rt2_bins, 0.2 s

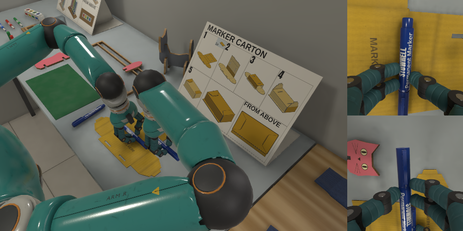R 469 -152 100, 14 0 -99, -99 -1 -14, 10, tips 0 -14 145, 12 13 146, -12 13 147. L 466 3 22, 20 0 -98, 98 0 20, 9, tips 0 13 145, 12 -14 146, -12 -14 146. Base. Camera 158 -535 712, 47 52 -71, 74 -68 -1

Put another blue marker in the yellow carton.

0 128 128 128 128 128 128 255 128 128 128 128 128 128 128 128 128 128 128 128 128 128 128 255 128 133 130 128 124 129 128 124 129 128 128 128
